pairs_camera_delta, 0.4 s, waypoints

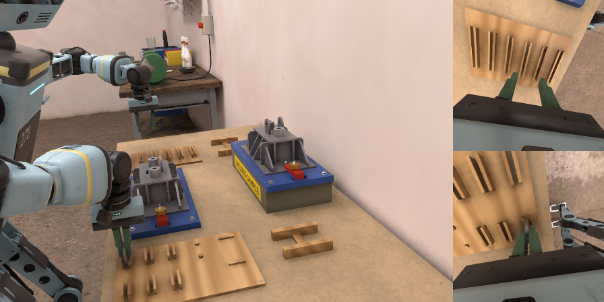R -235 229 902, 6 94 33, -97 14 -19, 6. L -315 -90 1539, 7 94 33, -97 14 -21, 43. Base. Camera 536, -7 -94 -33

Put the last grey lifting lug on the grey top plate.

R: position x=-2 y=-21 z=-7 grip=-6
